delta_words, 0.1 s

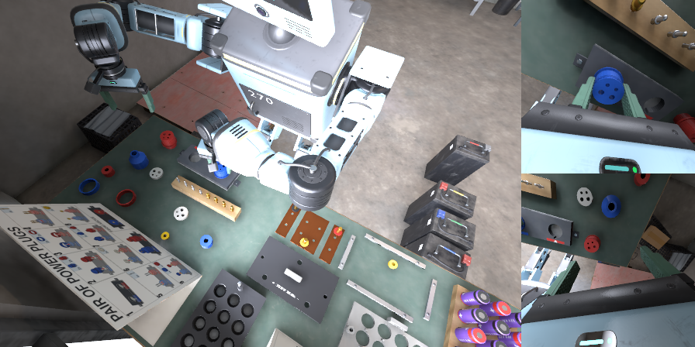R -383 552 587, 0 100 0, -100 0 5, 110. L -113 706 465, 0 100 1, -97 0 24, 47. Base. Camera 754, 3 85 53, 100 -3 0

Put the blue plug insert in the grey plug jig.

L right 0 open 11 B500500500
